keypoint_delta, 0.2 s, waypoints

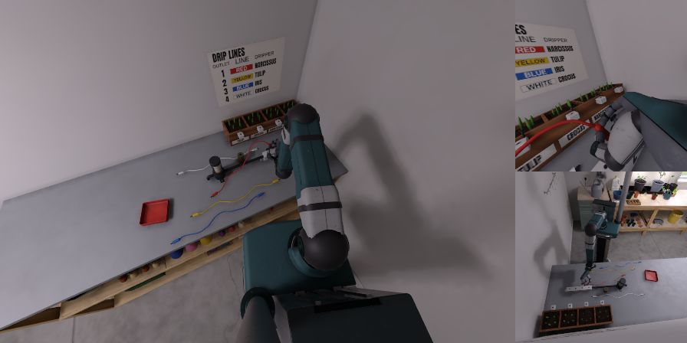R 68 775 656, -60 47 64, 65 -18 74, 1, tips 16 35 106, 20 57 108, 6 45 62. Base. Camera 1742, 0 85 52, 100 0 0

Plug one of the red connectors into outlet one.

R498512498491468513486472505t504508496i500490494m500499501 B500500500
